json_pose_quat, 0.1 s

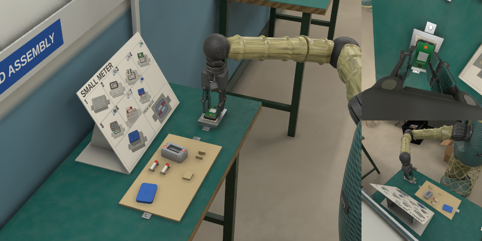R 472 -611 850, 1 0 -100, 92 -40 1, 35. Camera 613 988 1936, -1 -81 -58, -100 3 -1
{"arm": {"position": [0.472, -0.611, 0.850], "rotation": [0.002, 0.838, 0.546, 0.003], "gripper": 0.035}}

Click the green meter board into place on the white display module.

{"arm": {"position": [0.472, -0.611, 0.849], "gripper": 0.048}}
